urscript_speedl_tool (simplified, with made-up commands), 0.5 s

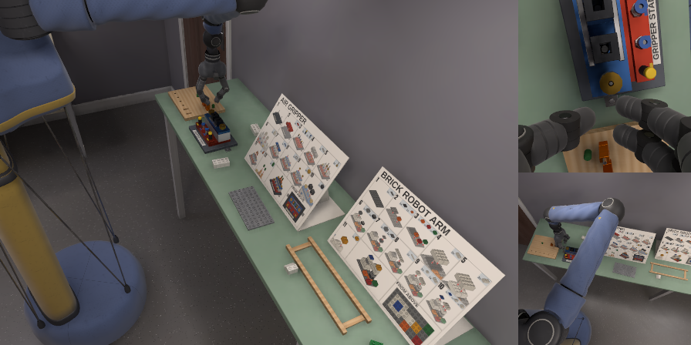R -169 872 1500, -5 100 -1, -97 -5 -22, 17, tips 0 -20 175, 15 20 177, -15 20 177. Base. Camera 1004, 2 65 76, 100 -4 0

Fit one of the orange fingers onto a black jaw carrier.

speedl(in_tool([-0.243, 0.028, 0.053, -0.08, 0.06, 0.50]), a=5)
rq_move(220)
set_thumb([0.000, -0.007, 0.003])
set_index([0.000, 0.004, 0.002])
set_middle([0.000, 0.005, 0.002])
set_base([0.000, 0.000, 0.000])
